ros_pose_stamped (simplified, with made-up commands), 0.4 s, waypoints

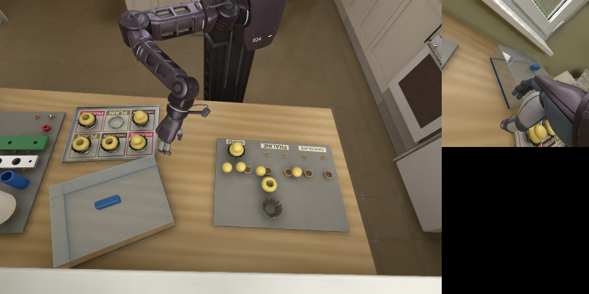R 384 -498 119, -1 0 -100, 50 -86 0, 50, tips 12 8 105, 20 71 105, 5 71 105, -8 34 55, -18 33 50. Base. Camera 754 -566 770, -40 28 -87, 46 89 7
pose: {position: {x: 0.3835, y: -0.4977, z: 0.1192}, orientation: {x: 0.965, y: 0.261, z: -0.003, w: 0.001}}
gripper: {position: 0.0500}
thumb: {thumb_x: 0.0123, thumb_y: 0.0080, thumb_z: 0.1047}
index: {index_x: 0.0198, index_y: 0.0705, index_z: 0.1053}
middle: {middle_x: 0.0053, middle_y: 0.0706, middle_z: 0.1051}
ring: {ring_x: -0.0081, ring_y: 0.0336, ring_z: 0.0554}
little: {little_x: -0.0180, little_y: 0.0326, little_z: 0.0499}
base: {forward: 0.0000, left: 0.0000, turn_left: 0.000}

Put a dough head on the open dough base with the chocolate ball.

pose: {position: {x: 0.4881, y: -0.3676, z: 0.1185}, orientation: {x: 0.901, y: 0.434, z: -0.001, w: -0.001}}
gripper: {position: 0.0502}
thumb: {thumb_x: 0.0124, thumb_y: 0.0081, thumb_z: 0.1047}
index: {index_x: 0.0197, index_y: 0.0705, index_z: 0.1053}
middle: {middle_x: 0.0052, middle_y: 0.0710, middle_z: 0.1054}
little: {little_x: -0.0174, little_y: 0.0323, little_z: 0.0498}
base: {forward: 0.0001, left: 0.0002, turn_left: 0.000}
